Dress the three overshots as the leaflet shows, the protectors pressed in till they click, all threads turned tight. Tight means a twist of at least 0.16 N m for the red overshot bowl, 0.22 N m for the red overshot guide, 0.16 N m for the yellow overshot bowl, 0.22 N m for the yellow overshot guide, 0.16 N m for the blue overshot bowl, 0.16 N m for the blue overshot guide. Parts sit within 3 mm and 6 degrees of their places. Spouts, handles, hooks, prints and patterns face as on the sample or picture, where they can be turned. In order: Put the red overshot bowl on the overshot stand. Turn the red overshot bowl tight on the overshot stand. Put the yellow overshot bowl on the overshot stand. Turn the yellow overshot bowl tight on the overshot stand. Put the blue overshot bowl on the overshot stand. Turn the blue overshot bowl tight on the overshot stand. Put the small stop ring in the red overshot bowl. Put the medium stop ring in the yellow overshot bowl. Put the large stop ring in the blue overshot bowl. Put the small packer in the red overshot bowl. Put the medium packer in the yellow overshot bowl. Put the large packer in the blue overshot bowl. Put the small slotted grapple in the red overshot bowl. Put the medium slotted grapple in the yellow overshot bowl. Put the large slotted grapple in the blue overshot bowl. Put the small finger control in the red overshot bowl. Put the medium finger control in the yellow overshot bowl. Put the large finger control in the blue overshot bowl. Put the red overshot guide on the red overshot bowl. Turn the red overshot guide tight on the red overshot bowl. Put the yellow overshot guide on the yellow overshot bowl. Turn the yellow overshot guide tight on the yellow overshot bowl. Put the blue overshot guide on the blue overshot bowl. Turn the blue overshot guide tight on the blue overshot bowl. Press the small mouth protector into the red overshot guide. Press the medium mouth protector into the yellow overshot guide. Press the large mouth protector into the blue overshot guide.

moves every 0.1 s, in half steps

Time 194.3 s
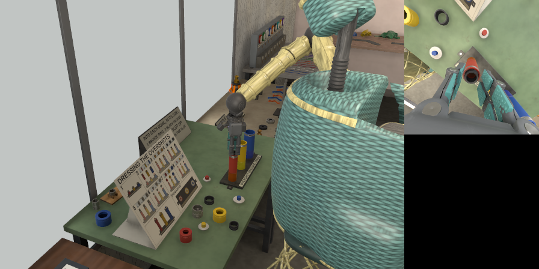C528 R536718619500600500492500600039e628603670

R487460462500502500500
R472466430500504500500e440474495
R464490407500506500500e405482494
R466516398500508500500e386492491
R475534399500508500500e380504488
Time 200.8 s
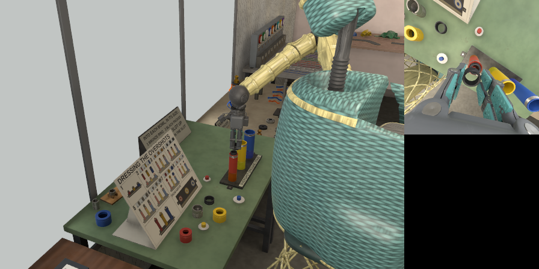C528 R538710620499600499515501599035e635601669

R532504602e586528494
R533506600e582532493
R534508593502500498500e568532491
R532514581e553530492
R520518553
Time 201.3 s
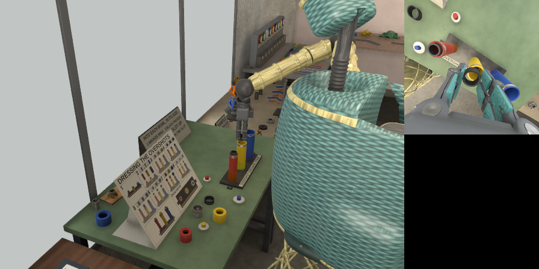C528 R547713644499600499515501599035e656609667

R511520524
R503514506
hold
R500500498502500500500
hold
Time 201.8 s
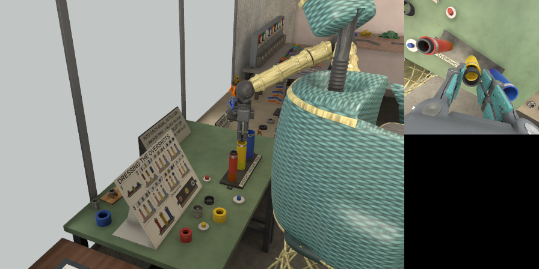C528 R548715646500600500515500599035e657611667

hold
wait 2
R498498498
R497498496
hold
hold
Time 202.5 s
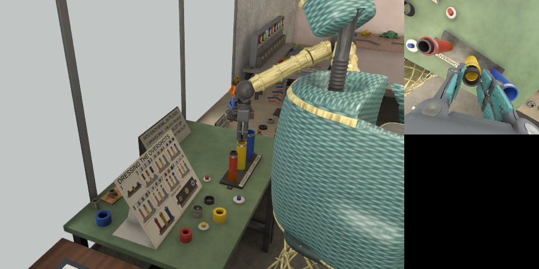C528 R547715646500600500515500599035e657611667

hold
R500500498500500500504
R500504498
R500508498
R500510498
R500510498
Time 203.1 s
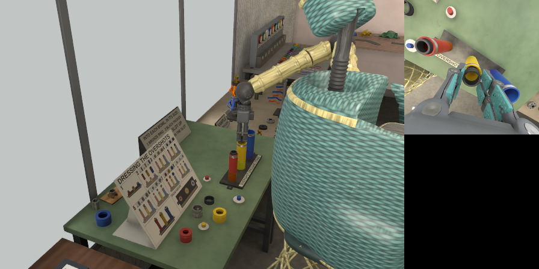C528 R547717646500600500515500599035e656611667

R502510498
R502510498
R500510498
R500510500
R500510500
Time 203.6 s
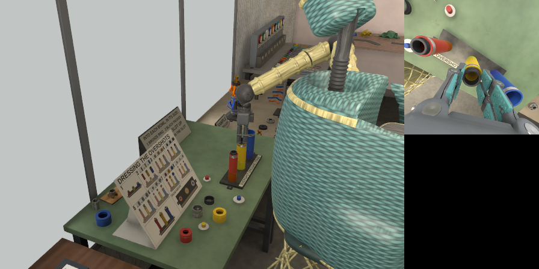C528 R548719646500600500515500599035e655611667

R500510498
R500512498
R500512498
R500510498
hold
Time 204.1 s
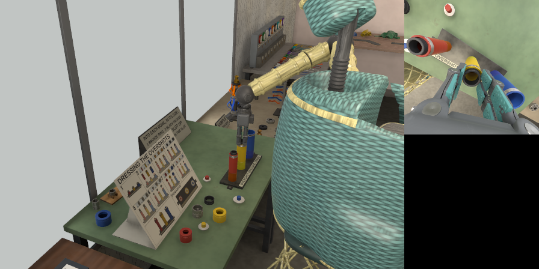C528 R548721646500600500515500599035e655611667

hold
R500502498
R500500498500500500511
hold
hold
hold
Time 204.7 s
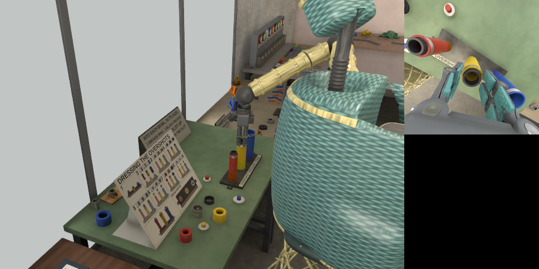C528 R548721646500600500515500599046e655611667

R500494498
R500480498
R495464493500500500517e506496497
R479456465e482484501
R461460436e446470506
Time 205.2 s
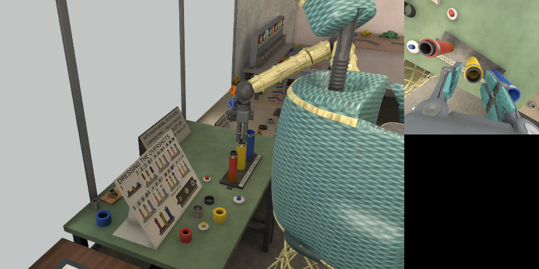C528 R546715643500600500515500599060e654610667

R446478419e416460510
R440496408e394462510
R441502403e383466506
R441504403e378472501
R442510407e379480496
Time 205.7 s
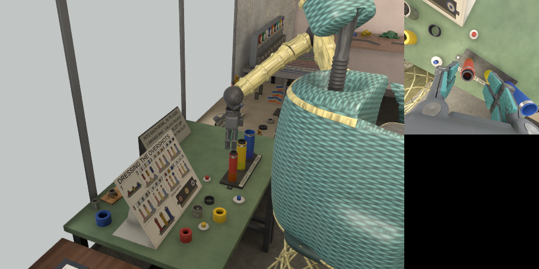C528 R531713619500600501515499599063e626600669

R442518407e377488493
R447536412e376502489
R450554420e380518488
R456574431e386536489
R463584442e396548487
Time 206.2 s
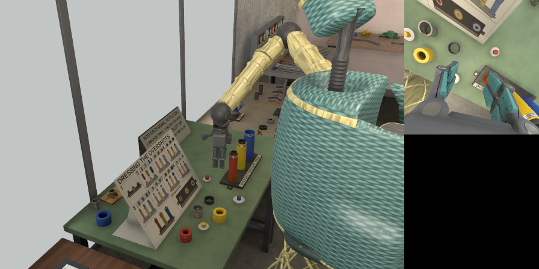C528 R518724597501600500515499599063e592602666

R465590446e401558484
R465590446e407560481
R468584449e417560479
R471576455e429560479
R480556467
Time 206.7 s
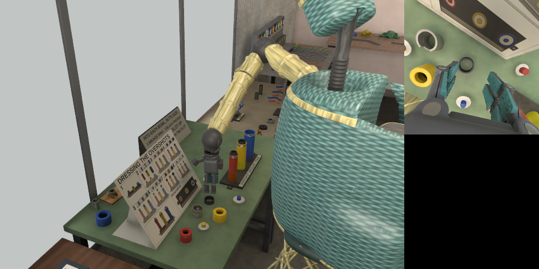C528 R509747583501600500515500599063e567617660

R488534480
R494514491
hold
hold
hold
hold
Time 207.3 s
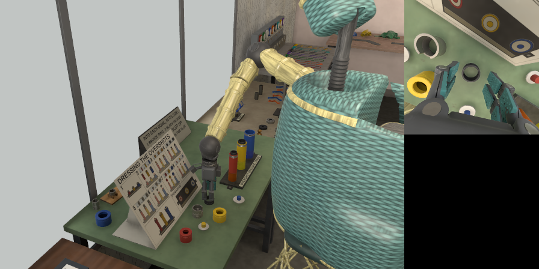C528 R508751580500600500515500599063e563621659

R500500500
R500502500
R500502502
hold
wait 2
R502514498
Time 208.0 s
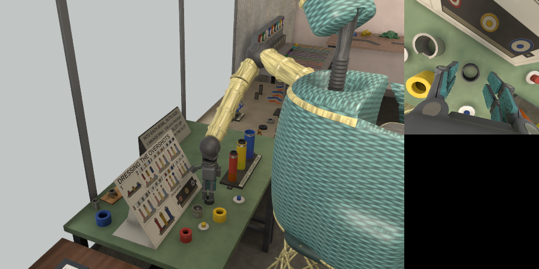C528 R508752580500600500515500599063e563621659

R501528496
R501532496
R500526498e493524497
R500514498
R500504500
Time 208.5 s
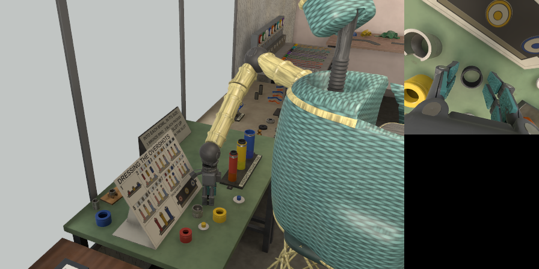C528 R508758579500600500515500599063e561626658

hold
R500500500500500500475
hold
hold
hold
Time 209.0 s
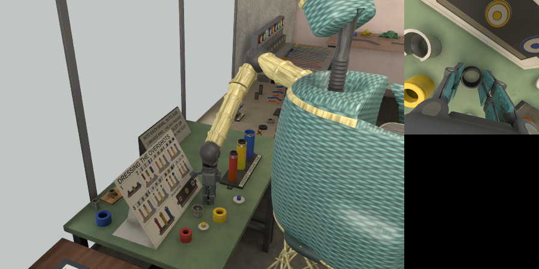C528 R508758580500600500515500599042e562626658

hold
hold
R500500498500500500495
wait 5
R500482500
R500460502
R507432513e533450512
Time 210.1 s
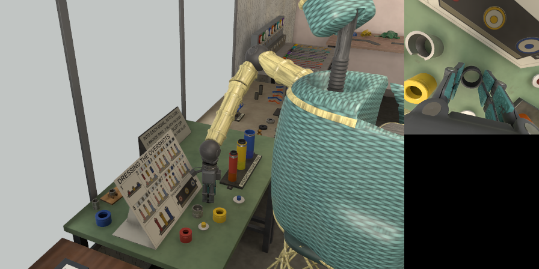C528 R508754580500600500515500599042e563623658

R517412527e559438521
R527408544e581432527
R533414555e590436526
R534418561e598440524
R534418561e601446519
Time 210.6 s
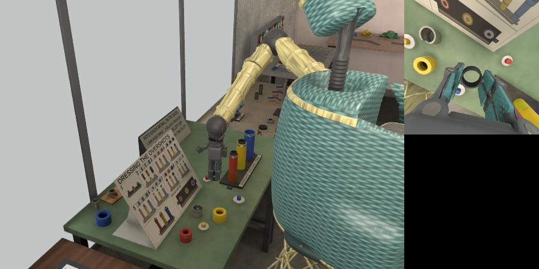C528 R515731592500600500515501599042e584606665

R534418563e605452515
R537422566e610460512
R542434573e616472511
R546448581e620488510
R549468588e620504508
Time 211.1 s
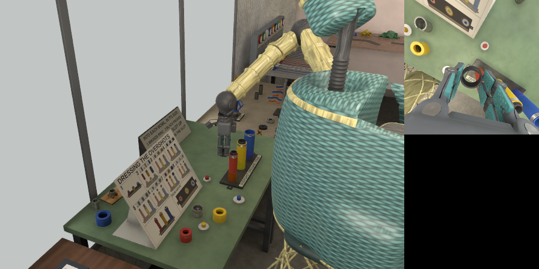C528 R525712611499600500515501599042e615598668

R552486594e615516505
R553498596e610524501
R553502596e607528498
R555502595e600534493
R555500595e596536490
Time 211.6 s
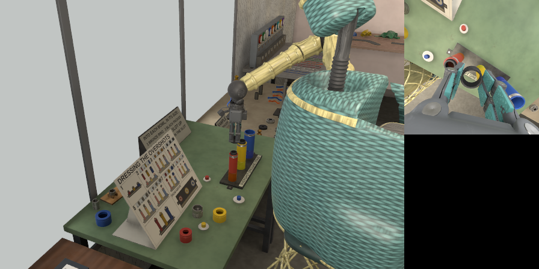C528 R539710636499600499515501599042e646605668

R555500595e591538487
R555502595e584540484
R555504595e574540482
R552506594e570542483
R549508588
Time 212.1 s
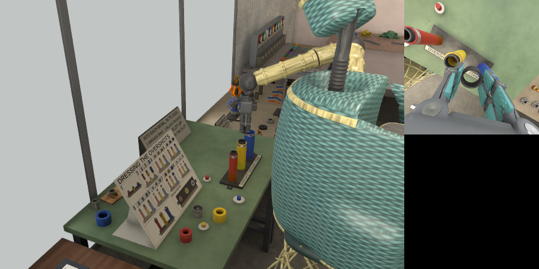C528 R553711662499600499515501599042e669616664

R544514579
R528520552
R513522524502500498500
R503514507
hold
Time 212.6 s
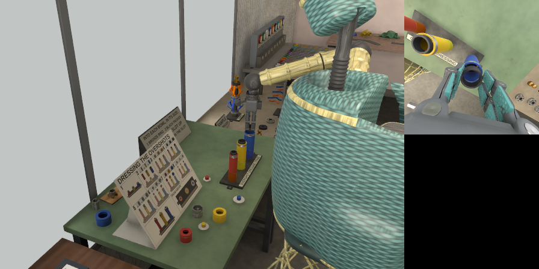C528 R560715674500600500515500599042e674620662

hold
hold
R500500498500500500504
R500504498
R499506496
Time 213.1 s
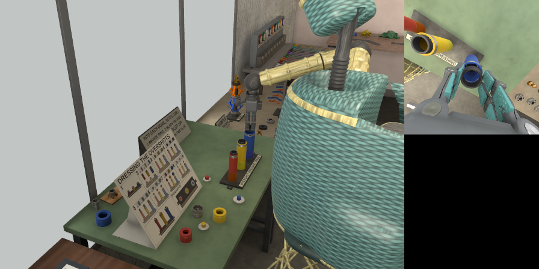C528 R560716674500600500515500599042e674620662

R499508496
R500508498
R500510500
R500510500
R500510498
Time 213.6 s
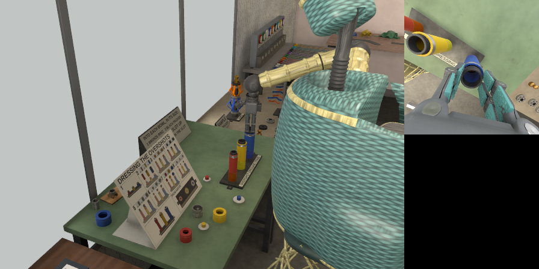C528 R560718674500600500515500599042e673620663

R500508498
R500508498
R500512498
R500514498
R502514498
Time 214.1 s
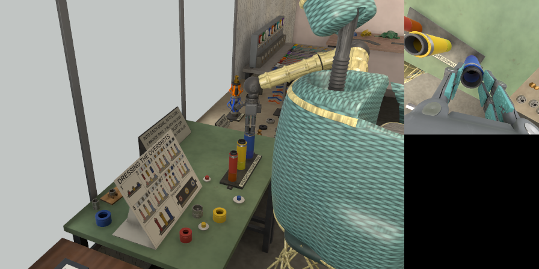C528 R560720674500600500515500599042e672620663

R502512498
hold
hold
R500504498
R500500498500500500512
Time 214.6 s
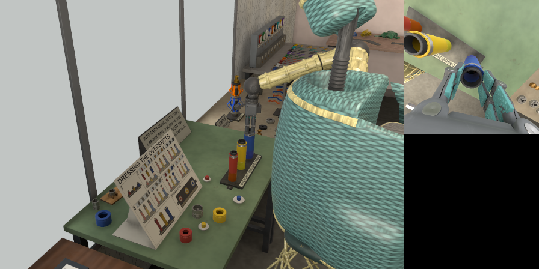C528 R560721674500600500515500599042e672619663

hold
hold
hold
R500494498
R500480500
